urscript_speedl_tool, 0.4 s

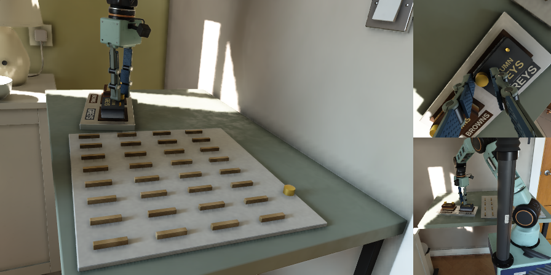R -204 245 889, -1 100 1, -38 0 -92, 29. Base. Camera 319, 4 37 93, 99 -11 0

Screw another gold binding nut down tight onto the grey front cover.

speedl(in_tool([-0.001, -0.003, -0.001, 0.00, -0.01, -2.25]), a=5)
rq_move(201)
set_base([0.000, 0.000, 0.000])
